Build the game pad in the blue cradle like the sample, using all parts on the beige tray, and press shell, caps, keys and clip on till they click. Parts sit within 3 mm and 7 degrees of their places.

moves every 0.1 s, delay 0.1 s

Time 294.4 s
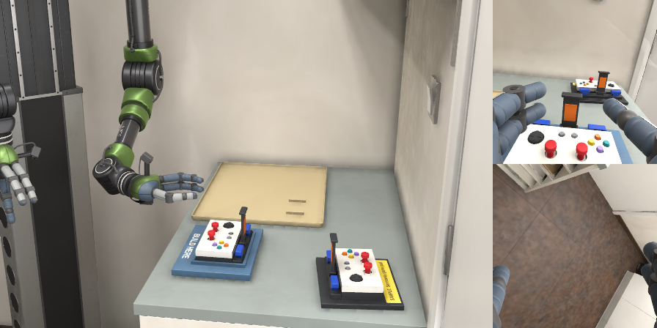C518 R376628570536582455552442437126t500425646i512574647m488574647e310570650 L469630601599501487487499401055t500537645i512464646m488464646e427581696

hold
hold
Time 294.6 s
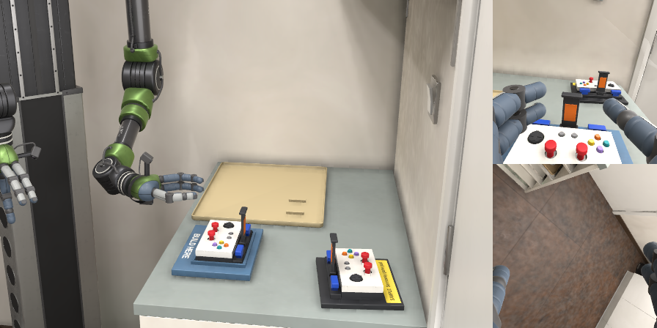C518 R376628570536582455552442437126t500425646i512574647m488574647e310570650 L469630601599501487487499401055t500537645i512464646m488464646e427581696

L500500501
done
